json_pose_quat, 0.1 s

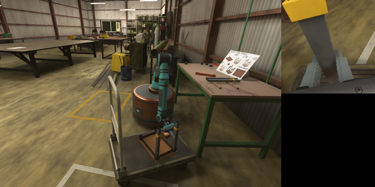R 138 -848 361, 47 -81 -34, -86 -50 0, 25. Base. Camera -163 -1858 1214, -1 91 -40, 100 1 1
{"arm": {"position": [0.138, -0.848, 0.361], "rotation": [0.286, 0.709, -0.408, 0.498], "gripper": 0.025}, "base": [0.000, 0.000, 0.000]}

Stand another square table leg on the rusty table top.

{"arm": {"position": [0.138, -0.849, 0.363], "rotation": [0.287, 0.708, -0.408, 0.500], "gripper": 0.000}}
